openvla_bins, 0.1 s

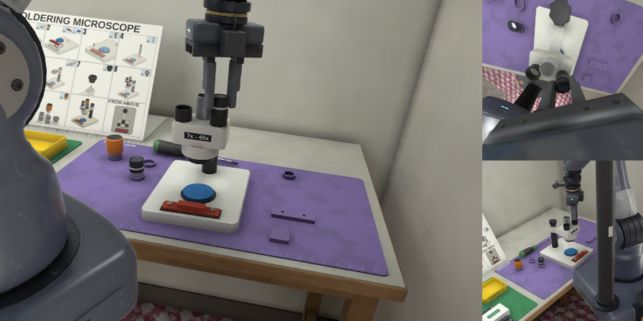R -34 -99 625, -9 90 43, 92 -9 38, 27. Base. Camera 1177, 9 -90 -43

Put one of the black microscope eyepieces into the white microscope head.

128 128 128 128 128 128 94 128 128 128
